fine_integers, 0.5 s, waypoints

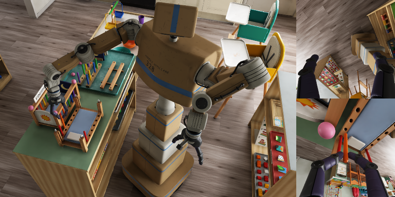R 536 -366 199, 18 29 -94, -86 51 0, 7, tips 0 -12 146, 0 11 146. L 324 374 455, 0 0 -100, 0 -100 0, 126, tips 0 75 146, 0 -74 147. Base. Camera 861 604 1439, -49 -43 -76, -69 72 4
53619,-36553,19948,-13931,24554,2434,687,0,-1207,14575,0,1140,14622,32401,37394,45459,-31415,-6,25,12610,0,7453,14603,0,-7406,14655,0,0,0

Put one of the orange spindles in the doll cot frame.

53943,-36873,17758,-14169,24499,2481,0,0,-335,14200,0,-2,14138,32435,37300,45465,-31429,-11,31,12610,0,7453,14603,0,-7406,14655,9,3,1
